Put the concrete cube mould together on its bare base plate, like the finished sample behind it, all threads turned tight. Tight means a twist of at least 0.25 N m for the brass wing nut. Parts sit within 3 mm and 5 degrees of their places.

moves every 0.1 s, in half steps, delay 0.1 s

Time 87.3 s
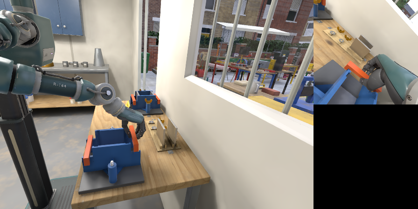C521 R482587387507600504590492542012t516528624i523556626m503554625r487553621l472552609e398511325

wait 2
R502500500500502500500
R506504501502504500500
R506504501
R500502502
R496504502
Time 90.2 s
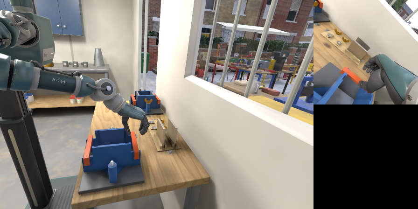C521 R483581387507600504591491540037t515519625i522571625m503571625r488570622l472572609e398508324

hold
hold
hold
R511500515497500486500t500502500i499499500m500499500r500498500l500498500
R527500531495500467500
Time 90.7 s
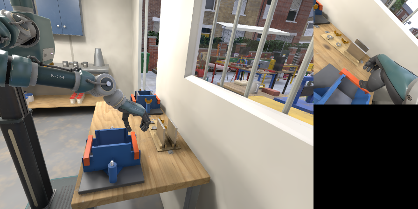C521 R483579387508600504591491540036t515521625i521572625m504572625r488573622l472575609e398508324

R547498551495500453500i500499500
R560498562495502449500m500499500
R574496569498502456500
R581496572503500472500
R590494571504500496500
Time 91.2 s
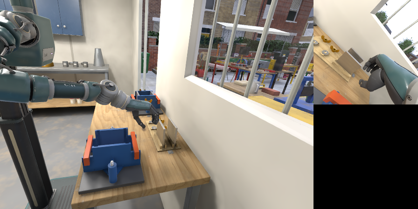C521 R500578401543590501582460540033t516523625i521571625m504571625r488571622l472573609e404528334

R592492571506500519500
R584490564508498537500
R571492553507498551500
R556496542507498553500
R545504537507498549500
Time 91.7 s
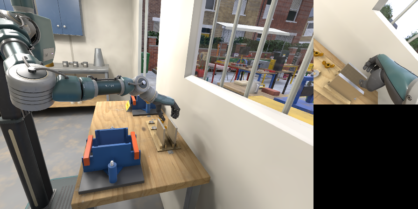C521 R521578416518598507590481539033t516523625i521571625m504571625r488571622l472573609e428527353

R530518527505498535500
R516526518502498520500
R503524506501500508500
hold
hold
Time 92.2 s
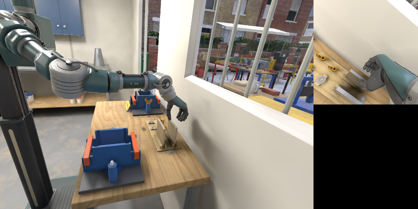C521 R526583421495599510592500540033t516523625i521571625m504571625r488571622l472573609e435527365

hold
hold
hold
hold
R496518502t499506500i500495500m500495500r500495500l500495500
R496538502
